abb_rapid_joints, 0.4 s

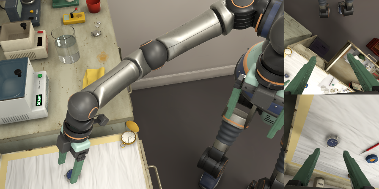R joints 65 36 -38 51 43 -81 19, 644 -436 48, 37 -12 -92, 32 95 0, 60. L joints 120 -5 -92 66 -60 98 -108, 404 -74 268, 0 0 -100, 0 100 0, 80. Torso joints 323. Camera 807 -77 751, -54 -36 -76, -55 83 -1
T_ROB_R: MoveAbsJ [64.5,36.1,-37.6,51.0,42.9,-80.7,19.3], vmax, fine, tool0;
T_ROB_R: g_MoveTo 59.6;
T_ROB_L: MoveAbsJ [120.5,-4.6,-92.1,66.2,-60.2,97.9,-107.7], vmax, fine, tool0;
T_ROB_L: g_MoveTo 80.0;
Set_torso [322.9];

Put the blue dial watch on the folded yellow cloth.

T_ROB_R: MoveAbsJ [62.4,35.6,-37.5,49.7,42.6,-77.7,19.1], vmax, fine, tool0;
